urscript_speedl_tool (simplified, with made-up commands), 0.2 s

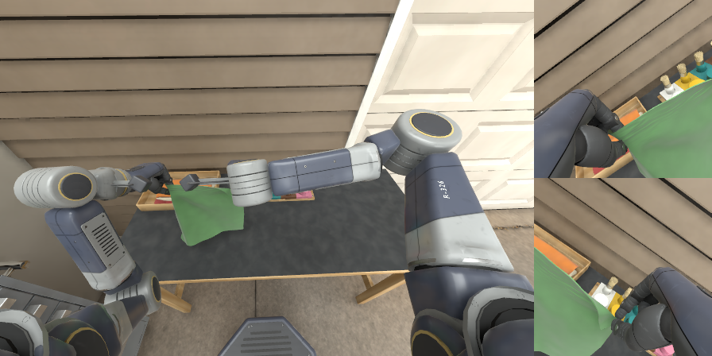R -93 391 338, -16 97 16, -14 -18 97, 0, tips 16 40 123, 16 56 125, 7 45 63, -10 43 56, -22 42 51. L -279 392 330, 14 98 16, -7 17 -98, 0, tips 7 -46 123, 20 -46 124, 6 -45 63, -10 -43 56, -22 -42 51. Base. Camera 672, 0 72 70, 100 0 0

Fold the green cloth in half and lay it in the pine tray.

right: speedl(in_tool([0.008, 0.003, 0.003, 0.01, -0.01, 0.00]), a=5)
right: rq_move(254)
right: set_thumb([0.000, 0.000, 0.000])
right: set_index([0.000, 0.000, 0.000])
right: set_middle([0.000, 0.000, 0.000])
right: set_ring([0.000, 0.000, 0.000])
right: set_little([0.000, 0.000, 0.000])
left: speedl(in_tool([-0.009, -0.001, 0.002, 0.00, 0.00, 0.00]), a=5)
left: rq_move(253)
left: set_thumb([0.000, 0.000, 0.000])
left: set_index([0.000, 0.000, 0.000])
left: set_middle([0.000, 0.000, 0.000])
left: set_ring([0.000, 0.000, 0.000])
left: set_little([0.000, 0.000, 0.000])
set_base([0.101, 0.228, 0.01])
